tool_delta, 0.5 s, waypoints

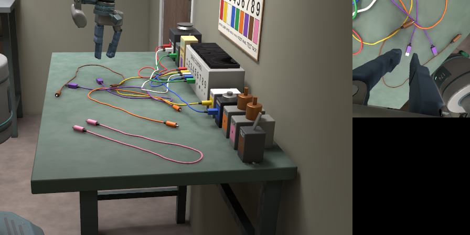R -234 420 1627, -10 99 -5, -90 -11 -42, 24. Base. Camera 520, 1 36 93, 100 -4 0

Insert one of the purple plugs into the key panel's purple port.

R505500589499501500500
